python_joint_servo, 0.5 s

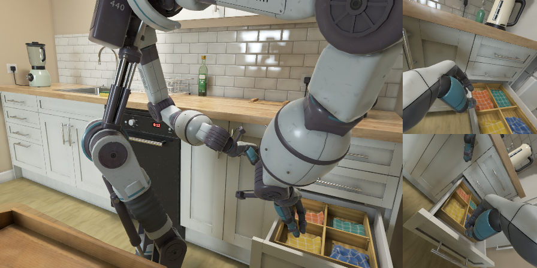R joints 51 78 -107 117 -47 -43 94, 354 -398 660, 28 -23 -93, 84 53 12, 0, tips 21 49 154, 30 66 155, 6 66 155. L joints 38 25 -85 110 147 79 -35, 474 -117 727, 46 -55 -70, -78 -62 -2, 21, tips 22 -37 154, 30 -78 155, 6 -79 154. Torso joints 523. Base. Camera -232 -866 1128, 46 85 -25, 88 -47 3
right.servo_j([0.892, 1.353, -1.869, 2.036, -0.824, -0.746, 1.639])
right.gripper.move(0.000)
right.move_thumb(0.021, 0.049, 0.154)
right.move_index(0.030, 0.066, 0.155)
right.move_middle(0.006, 0.066, 0.155)
left.servo_j([0.671, 0.434, -1.479, 1.916, 2.565, 1.381, -0.610])
left.gripper.move(0.021)
left.move_thumb(0.022, -0.037, 0.154)
left.move_index(0.030, -0.078, 0.155)
left.move_middle(0.006, -0.079, 0.154)
torso.move(0.523)
base.move(0.000, 0.000, 0.000)

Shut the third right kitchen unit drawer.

right.servo_j([0.751, 1.381, -1.896, 2.016, -1.170, -0.810, 1.923])
right.move_thumb(0.022, 0.053, 0.153)
right.move_index(0.029, 0.063, 0.154)
right.move_middle(0.006, 0.064, 0.154)
left.servo_j([0.631, 0.485, -1.514, 1.937, 2.508, 1.376, -0.559])
left.move_index(0.030, -0.078, 0.154)
left.move_middle(0.006, -0.078, 0.154)
